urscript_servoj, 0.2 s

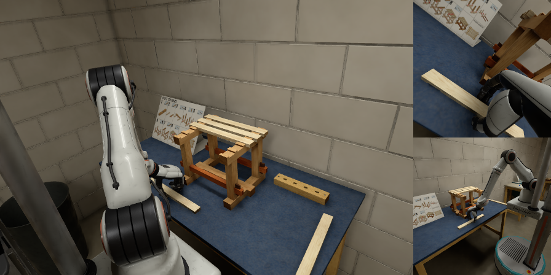R joints -61 45 111 -93 37 128, 426 444 23, -1 0 -100, 100 0 -1, 48, tips 21 32 177, 34 101 178, 9 101 178, -14 57 94, -30 56 84. Torso joints 588. Base. Camera -75 -380 804, 60 64 -47, 69 -72 -10
servoj([-1.0628, 0.7782, 1.9394, -1.6178, 0.6400, 2.2315])
rq_move(165)
set_thumb([0.021, 0.032, 0.177])
set_index([0.034, 0.101, 0.178])
set_middle([0.009, 0.101, 0.178])
set_ring([-0.014, 0.057, 0.094])
set_little([-0.030, 0.056, 0.084])
set_torso([0.588])
set_base([0.000, 0.000, 0.0000])

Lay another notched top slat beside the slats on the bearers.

rq_move(208)
set_thumb([0.021, 0.044, 0.177])
set_index([0.034, 0.088, 0.178])
set_middle([0.009, 0.089, 0.178])
